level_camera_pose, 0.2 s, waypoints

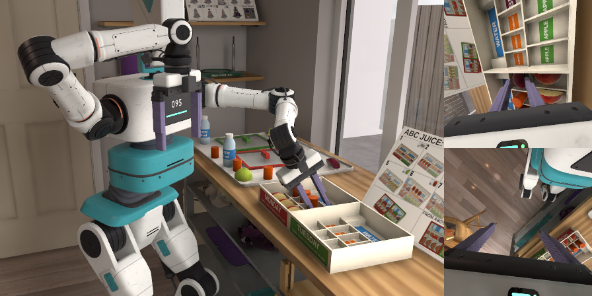R -106 296 1052, 0 100 0, 55 0 84, 128. L 290 542 1195, 47 87 16, -82 50 -27, 38. Base. Camera 1394, 0 29 96, 100 0 0
R473574513500600500555500584128 L572635549547587516418550473038 B500500500

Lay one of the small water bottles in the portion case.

L569626549547587516418550473038
